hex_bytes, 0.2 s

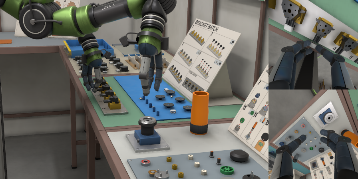R 45 318 1119, 0 100 0, 32 0 95, 38, tips 0 -28 145, 12 27 147, -12 27 147. L -149 467 1622, -1 100 7, 59 6 -80, 10, tips 0 15 145, 12 -15 147, -12 -9 145. Base. Camera 1311, 0 28 96, 100 -2 0

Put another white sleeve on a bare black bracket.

800800800800800800B1E80080080080080080080080080081480A804800800800FFF800800800800800800800800800800800800
